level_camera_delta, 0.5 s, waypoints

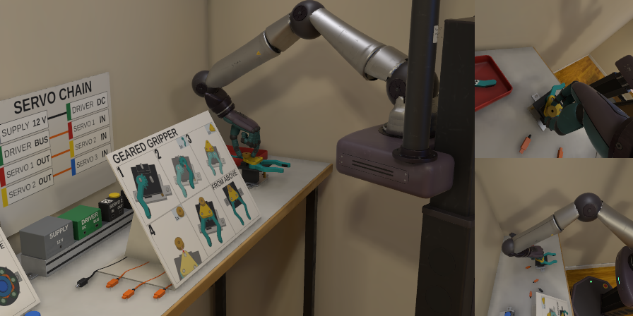R 22 566 1857, 0 100 0, 100 0 -4, 14, tips 16 27 125, 15 67 126, 7 45 63, -10 43 56, -22 42 51. Base. Camera 650, 0 30 95, 100 1 0

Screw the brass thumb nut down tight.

R500500500500373500505t499496500i500504499m500498511r500498506l500498505 B500500500
